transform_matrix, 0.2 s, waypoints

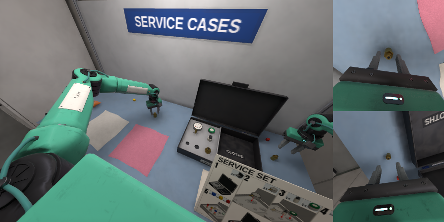R 666 -409 123, -1 -1 -100, 17 98 -1, 42. L 667 398 48, -1 0 -100, -74 67 0, 44. Base. Head 26 43. Camera 132 36 669, 66 32 -69, 43 -90 0
right matrix: -0.985 0.173 -0.008 0.666 0.173 0.985 -0.013 -0.409 0.006 -0.015 -1.000 0.123; gripper: 0.042
left matrix: -0.667 -0.745 -0.006 0.667 -0.745 0.667 0.001 0.398 0.003 0.005 -1.000 0.048; gripper: 0.044
base: 0.000 0.000 0.000
head: 0.449 0.751

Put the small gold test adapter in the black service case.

right matrix: -0.984 0.179 -0.002 0.667 0.179 0.984 -0.006 -0.409 0.001 -0.007 -1.000 0.109
left matrix: -0.666 -0.746 0.002 0.667 -0.746 0.666 0.005 0.398 -0.005 0.002 -1.000 0.036; gripper: 0.043
head: 0.449 0.753
